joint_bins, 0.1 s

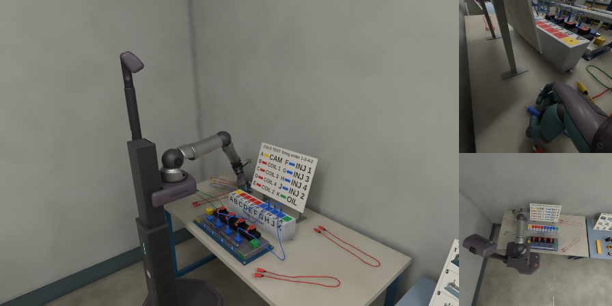R joints -4 84 29 56 113 -81 20, 626 34 14, 41 -30 -86, -75 -64 -14, 15, tips 17 25 106, 17 67 108, 6 43 74, -10 40 66, -22 39 59. Torso joints 805. Base. Camera -535 -1305 903, 56 76 -32, 79 -61 -4

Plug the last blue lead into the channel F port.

125 133 127 119 128 122 123 32 128 129 128 128 128 128 128 128 128 128 128 128 128 128 128 128 128 128 128
